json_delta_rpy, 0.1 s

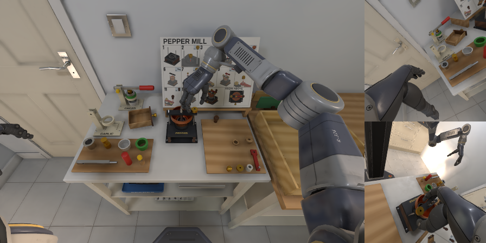R 551 -49 176, 0 -1 -100, -55 84 -1, 50, tips 15 16 125, 24 82 126, 6 81 126, -10 40 66, -22 39 60. L 328 479 197, 0 0 -100, -100 0 0, 96, tips 15 12 123, 21 -106 124, 4 -106 125, -13 -107 122, -28 -104 102. Base. Head 0 49. Camera 112 2 579, 66 0 -75, 0 -100 0

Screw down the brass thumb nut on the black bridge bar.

{"right": {"position": {"x": -0.2, "y": 0.4, "z": -1.5}, "grip": 0.44}}
